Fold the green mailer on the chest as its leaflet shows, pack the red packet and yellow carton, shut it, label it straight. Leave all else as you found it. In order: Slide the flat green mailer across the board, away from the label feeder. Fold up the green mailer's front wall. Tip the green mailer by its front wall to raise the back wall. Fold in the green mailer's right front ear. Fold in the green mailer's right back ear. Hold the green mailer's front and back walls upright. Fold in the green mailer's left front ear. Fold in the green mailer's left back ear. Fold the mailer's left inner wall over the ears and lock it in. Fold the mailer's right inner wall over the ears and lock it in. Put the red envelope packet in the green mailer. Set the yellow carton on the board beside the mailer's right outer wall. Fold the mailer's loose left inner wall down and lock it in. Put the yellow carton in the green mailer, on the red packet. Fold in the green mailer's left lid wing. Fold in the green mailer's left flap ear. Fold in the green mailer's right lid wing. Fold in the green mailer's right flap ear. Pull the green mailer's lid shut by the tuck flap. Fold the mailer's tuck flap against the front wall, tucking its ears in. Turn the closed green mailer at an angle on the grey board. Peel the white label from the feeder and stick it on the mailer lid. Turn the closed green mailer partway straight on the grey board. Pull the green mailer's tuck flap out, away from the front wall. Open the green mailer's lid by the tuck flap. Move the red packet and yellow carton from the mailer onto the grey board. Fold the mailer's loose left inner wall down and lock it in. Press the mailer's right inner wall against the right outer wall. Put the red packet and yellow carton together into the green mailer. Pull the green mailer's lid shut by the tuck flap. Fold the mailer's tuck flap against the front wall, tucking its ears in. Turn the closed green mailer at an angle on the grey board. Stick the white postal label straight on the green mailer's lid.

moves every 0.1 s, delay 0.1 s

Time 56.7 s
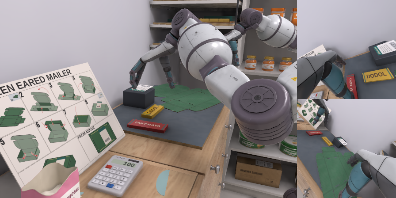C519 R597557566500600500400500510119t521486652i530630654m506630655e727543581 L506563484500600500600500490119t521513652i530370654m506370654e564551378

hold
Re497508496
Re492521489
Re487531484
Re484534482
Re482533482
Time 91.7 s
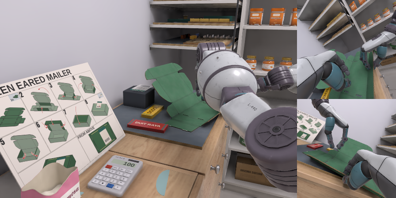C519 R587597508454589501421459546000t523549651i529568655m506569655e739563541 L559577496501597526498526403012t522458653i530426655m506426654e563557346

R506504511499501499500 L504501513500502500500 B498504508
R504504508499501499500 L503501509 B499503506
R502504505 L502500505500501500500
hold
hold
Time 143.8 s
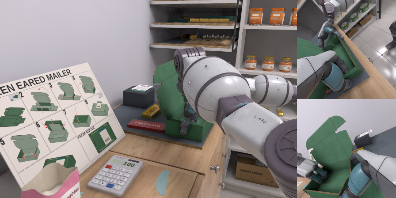C519 R554597493463544418409500541119t522484649i530637648m506634651e712584523 L535595450476595480462472412014t522461653i530427653m506426653e567558334

Rt499500499i500496502m500499501 L499487497512502494500m500499500
Rt499499499 L498484497513502493500i500501500
Rt499499499i499497501 L497482497514502493500i500501500
Rt500501501i499494503m500498501 L498484497514502493500t500502501i500499501m500499501
Ri499495502 L498483497514502494500t500503502i499494502m500497502
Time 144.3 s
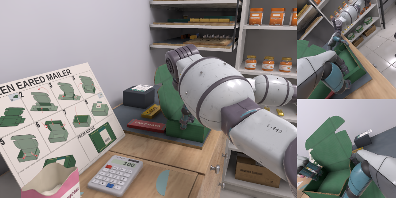C519 R554597493463544418409500542119t521480647i530637649m506634651e712584522 L535588450487599503457497410015t522461652i530426653m506425653e571558326

L498487497509501496500t500499501m500500501
Ri499497501m499500500 L498492498t500496501i500496501m500503501
Rt500501500i499498501m500501500 L499497500498500500500t500494500
Rt500500499i499499501 L499498501497500501500t500494500m500504500
Rt500499499m500501500 L499497501497499501500t500494500m500505500
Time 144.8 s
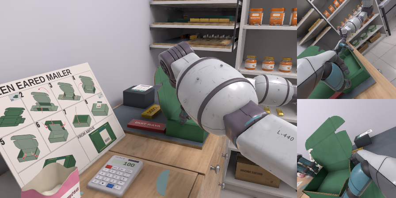C519 R554597493463544418409500542119t522480648i530638649m506634652e712584522 L534583450491599512456507411015t522458654i530421655m506426655e571558325

Ri500498501m500501500 L499497500497499502500t500495500m500505500
Rt500499500 L499497500496500502500t500495500m500505500
Ri500499500m500501499 L499497500496500501500t500495500m500505500
Lt500499500i500502500m500501500
L499499500t500491497i500508498m500502499
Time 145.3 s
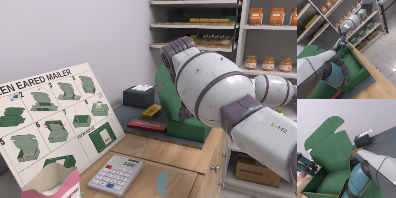C519 R554597493463544418409500542119t522478647i530637649m506635651e712584522 L533581449488599506456500410003t522451654i530421655m506433655e569556326

Lt502481493i499516496m500506497
Rt499503501i500498501m500499501 L500500500500500501500t503472487i499520493m500510495
Rt499504501i500497501 Lt503477489
Lt502485493i500510496m501505498
Rt500502501i500498501 Lt501494497i500505498m501501500
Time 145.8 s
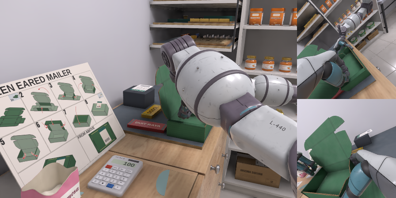C519 R554597493463544418409500542119t522479647i530637649m506634652e712584522 L533581450487599506456500410000t522441650i530429653m505438652e569556326

Rt500500501 L501504498500499500500t500501500i500501500m500499501
L504509494500498500500t499506501i500496501m499497501
Rt499500500i500498501m500501500 L505512494500498500500t499506501
L503511496m500498501
Rt499500499 L501510499t500496499i500503499m501501500
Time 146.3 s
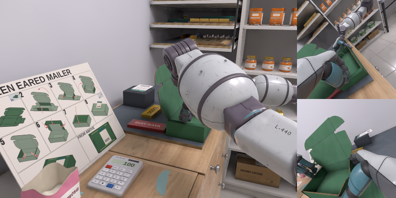C519 R554597493463544418409500542119t522479648i530638649m506635652e712584523 L535585448487599506458500409000t521447651i530425654m505435653e571558324

Rt500499499i500499500 L500511500t502484494i500511496m501504498
L500512500t503474488i499518493m501507497
Lt503477490i499514495m500505499
Ri500499501 Lt502482493i499510497m500503500
Rt500501500 Lt502487495i500507498m500501500
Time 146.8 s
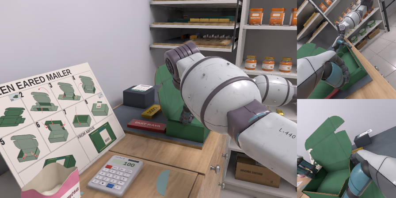C519 R554597493463544418409500542119t522478647i530638649m506635652e712584522 L535586448487599506458500409000t521444651i530430653m506439651e572558323

Ri500498501 L499510499499500499500t502491497i500505498m500499501
L499502499t501496499i500502500m500498502
L499491500t500500501i500499500m500497502
Rt499500500 L500487500500500499500i500501500m500499501
L500490500501500499500t499504500i500499500m500498499
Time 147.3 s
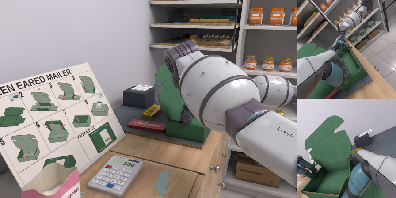C519 R554597493463544418409500542119t522478646i530637649m506635652e712584522 L535583448487599506459500409000t522445652i530428654m506436653e571557324

Lt499510501i500494501m500493501
L501501500502500499500t500514501i500490501m500488501
L501501500t500515502i500488501m500486502
L502503500502501499500t500511501m500490501
Ri500499500 Li500496500m500494501
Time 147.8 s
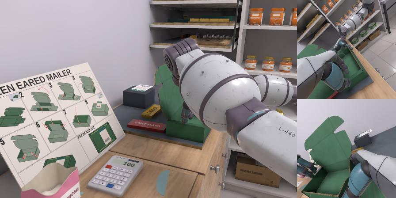C519 R554597493463544418409500542119t521478646i530637649m506635652e712584522 L535582448489599508458503409022t521461653i530416655m506422654e572557323

L501502500501500499500i500500499
L501501500t500502500i500502500m500499500
Rt500502501 Li500502500
Rt500503502i500499501 Li500503501
Ri500498501m500499500 L500501500i500503500
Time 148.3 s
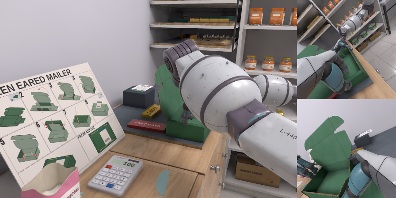C519 R554597493463544418409500542119t521479647i530637649m506635652e712584522 L536583448490599509458504409026t521465653i530417655m506420655e572558323

hold
Rt500501500
Rt500499499i500498501m500501500 L500503500t500499500
Ri500499501 L500512500499500501500
L500521500498500501500
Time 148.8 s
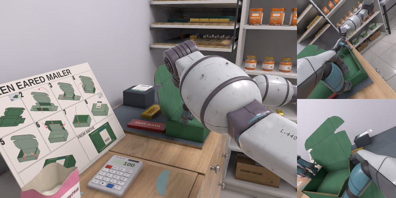C519 R554597493463544418409500542119t522478647i530637649m506635652e712584522 L535585448489599509458504409024t521464653i530419655m506420655e573558323

L500526501497500501500
L500524501497500501500t500498500i500502500m500502500
Ri500499500 L500516501t500495500i500505500m500505500
Lt500495500i500505500m500505500
L501501500t500495500i500505500m500505500
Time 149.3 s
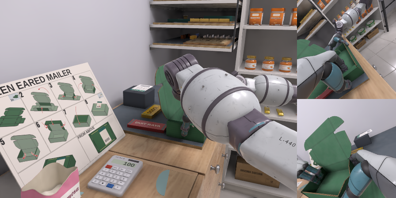C519 R554597493463544418409500542119t522478647i530637649m506635652e712584522 L536594448488599505458500409016t521460653i530423655m506424655e574560324

L501501500t500495500i500505500m500505500
L501502500t500500499i500505500m500505500
L501502500t500501500i500506500m500505500
Lt501492498i500504499m500502499
Lt502479494i500510496m500504497
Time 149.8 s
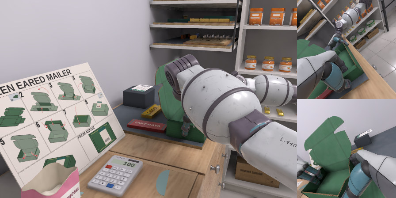C519 R554597493463544418409500542119t522478647i530638649m506635652e712584522 L536595448488599505458500409010t521460654i530429655m506429655e574561323

Lt504468489i499516493m500507496
Lt504469488i499517492m501508496
Lt504469488i499519492m501509496
Lt504470488
R499501499 Lt504471488
Rt500499500i500501500 Li500518492
R499501499t500499499i500501499m500501499
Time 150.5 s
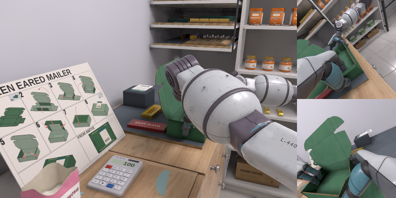C519 R554597493463544418409500542119t522478647i530638649m506635652e712584522 L536595448488599505458500409007t521456653i529429654m506429654e574561323

R499501499t499498499i500501499m500502499
R499502499t500498499i500501499m500503499
R502500507t505495497i500505496m500505497
R509496522t500493496i500507495m500510493
R515492534t500495497
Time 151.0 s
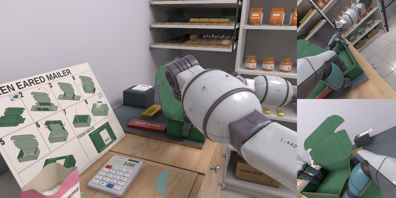C519 R554597495463544418409500542119t524473645i530641646m506640649e713583524 L536595448488599506458500409007t521455653i529428654m506428654e574561323

R518491538t497498498
R515492532
R509496517
R502499504
hold
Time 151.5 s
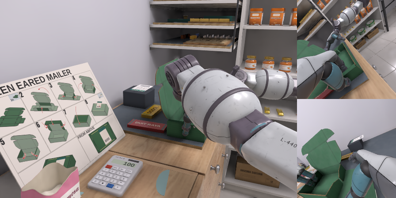C519 R561594509463544418409500542119t521470642i530646643m506647644e718578530 L536595448488599505458500409007t521455653i529428654m506428654e574561323

hold
Lt503472489
hold
R502500500
hold
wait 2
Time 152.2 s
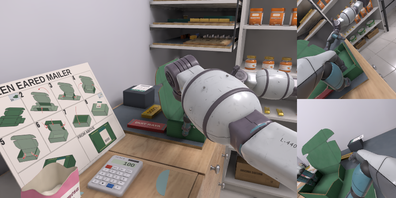C519 R561594508463544418409500542119t521470642i530646643m506647644e718578530 L536595448488599505458500409007t521455653i528428654m506428654e574561323

R503499505502500499500t500501501i500498501m500498501
R506498510503499498500t500505503i500495504m500494504
R508497514504499498500t500508505i500492506m500491506
R508498513504499498500t500511507i500490507m500490507 Li501520492m500510496
R508497513505500498500i500489506m500489506
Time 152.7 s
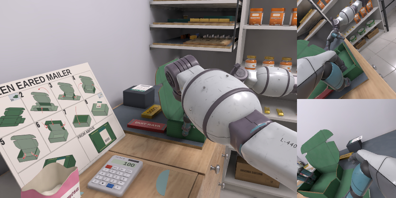C519 R564593513465549420409500541119t521477647i530639649m506638650e720575534 L536595448488599505458500409007t521455653i529428654m506428654e574561323

R507497513505500498500i500488506m500489505
R508497513505499498500t500505503i500489504m500489503
R508497513504499498500t500507503i500489502m500489501
R508497513504499498500t500510503i500491501m500489500
R507498513505499498500t500511502i500491500m500489500
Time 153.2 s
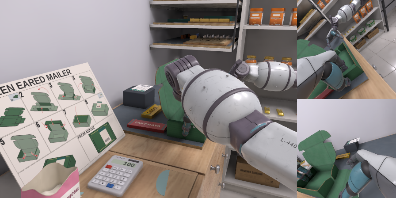C519 R568592520467556424408500540112t521488652i530621655m506621655e723570539 L536595448488599506459500409007t521455653i531429654m505428654e574561323

R507498512505499498500t500509501i500491500m500489500
R508497513504499498500t500508500i500490500m500489500
R508497513504499498500t500509500i500490500m500489500
R509498513505499498500t500510500i500489500m500489500
R514501513505499498500t500511500i500489500m500489500
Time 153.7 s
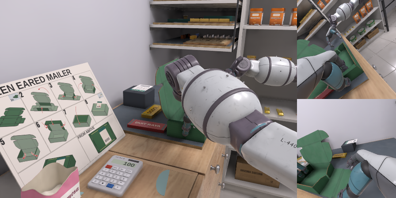C519 R572591527470564429408500538081t521503653i530605655m506603655e726565543 L536595448488599506459500409007t521455653i531429654m505428654e574561323

R521503513505498498500t500511500i500489500m500489500
R525504513506498498500t500511500i500489500m500489500
R524505512505498497500t500510500i500495500m500495500 L500500500501500500500
R515507507503498498500t500510500i500495500m499496500 L499500498505500498500
R505509501t500510500i500497500 L498500495510500495500
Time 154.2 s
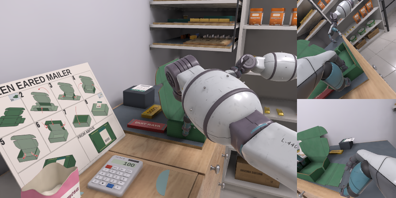C519 R583594533475570434407500536052t521519653i530592655m506591655e734558547 L536595448489599508459503409007t521455653i531429654m505428654e575561322

R499510498t500504499i500493499m500496499 L497500493513501494500
R497508494t500499500i500498500m500499500 L496499493513500494500
R490505478t500501500 L497499496508500496500
R483502462t500505500i500499500m500499500
R485498467t501515498i500492498m500496499 L500500503496500502500
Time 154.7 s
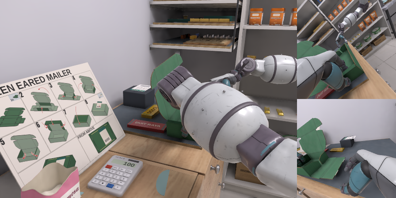C519 R579597524475570433406500535043t521525653i530588655m506588655e731562544 L535594446496597524459520411007t521455653i531429654m505428655e580563318

R493496485t500502500i500501500m500501500 L502501505490500505500t504472489m501512494
R498495497 L503501507487500506500
R500496500i501507501 L504501507487500506500
R500497500i501504500 L502501504492500504500
L501501502
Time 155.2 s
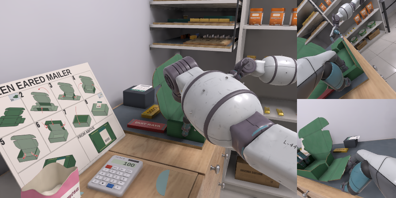C519 R577595521475570433406500535042t521527653i530590655m506589654e729563544 L536595448488599506458501409007t522456653i531429654m506429654e574560323

L500501500499500500500
hold
hold
R500492497501498500500t500498500i500501500m500502500 L502502503494500503500t503470488m501510496
R500484493501496500500i500502500 L503504505488500505500
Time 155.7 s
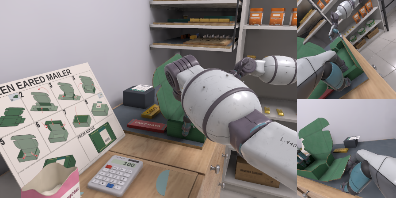C519 R578594520476571433406500534043t521527653i530591654m506589655e729563544 L536595448486599503458497409007t522456653i531429654m506429654e573560324

R497479492502492500500 L503504506488500505500
R494482492502489499500 L502504504491500504500
R492481492503488499500i500500501 L501505503493500503500
R491481490504487499500 L501505503494500502500
R490482490506486500500i500499500 Li498517493m500507497
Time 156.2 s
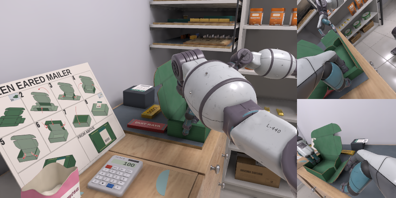C519 R575584515488574434402500517046t521525653i530593655m506591655e721559550 L537595450480597488459481411007t522458654i531431654m507430653e569558331

R489485488507485502500
R490486487508485502500i500499500
R490487486509485503500i500499500
R488489485510486505500
R488493483510486507500
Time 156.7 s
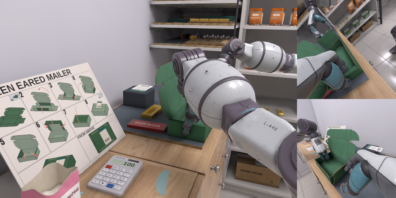C519 R571578509500583444401494491045t521525653i530590655m506591655e707558553 L537595450479597487459480411007t522458654i530431654m506430653e569558331

R488495482510487508500
R488496483510487509500
R488499484509486511500i500501500 L499504499501500500500
R488503485508485512500 L499504499502500499500
R489505486508486512500 L499504498503500498500
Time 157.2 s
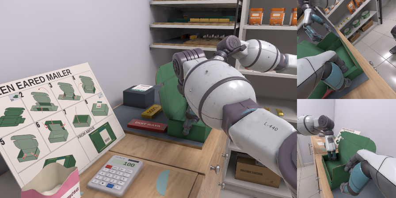C519 R565577501496591459408481466045t521525653i530590655m506591655e698560551 L537595450479597489459481411007t521457654i530431654m506430653e569558331

R489506487507487512500 L498504498503500498500
R493505492504492508500i501502500
Ri501503500 L499504499t504468487
R499501500500499500500i501504500
Ri500505501
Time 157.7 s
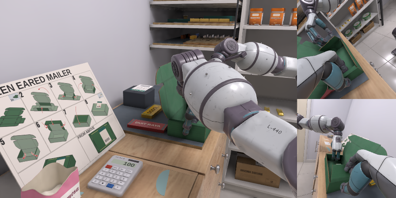C519 R562579498490593464416473453044t521525653i530589654m506591655e695562550 L537595450481598491459484410007t521457653i530430654m506430654e570559329

hold
R499501498500500501500t500498500i500506501m500502500
R499504494502496505500t500496500i500509500m500504500
R499508489503492510500i500509500
R499510486504490513500i500508500
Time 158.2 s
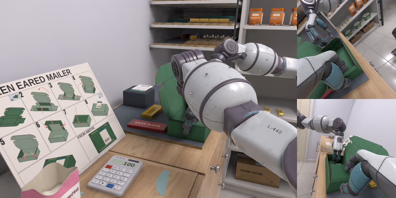C519 R562580496486593465421469448052t521522653i530595654m506594655e696563549 L537595449481598491459484410007t521457653i530430654m506430654e570559329

R498511486505490514500t501500500i501504500m500499500 Lt504469488i499517493
R496510490506489510500m500499500 L499503499502500499500
R494512494508488505500i501500501 L499503498504500498500
R492511497509487503500i500498501 L499502498504500497500
R492511496510488502500t500501500i499500500m500498500 L499502497504500497500
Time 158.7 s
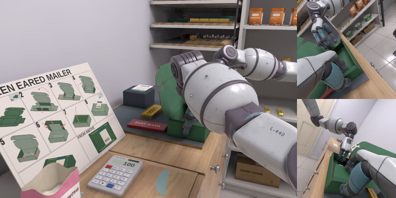C519 R559585492477593472439464430053t522522653i531598655m506593654e693565546 L537595449483598495459488410007t521457653i531430654m506429654e571559328

R494509497512490500500t500504500i499496499m500497500 L499502497505500498500
R496507498514492497500i500494499 L499502497506500498500
R497506499516494495500i500495500 L499501497506500497500
R497506499515495495500i500496500 L498501497505500497500
R498504499510497496500i500500501 L499501497503500498500
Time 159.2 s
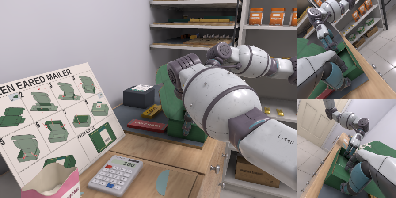C519 R558589491484598492449485415045t522526653i530592654m506590654e682561548 L536595449487599504459498409007t521456653i531429654m506428654e574560324

R499501500t500508499i500496500m500497500
Rt501516497i500491498m500495499
Rt501517497i500489498m500493499
Rt499495500i500500501m500500501 L499501500
Rt499492501i500503501m500503501
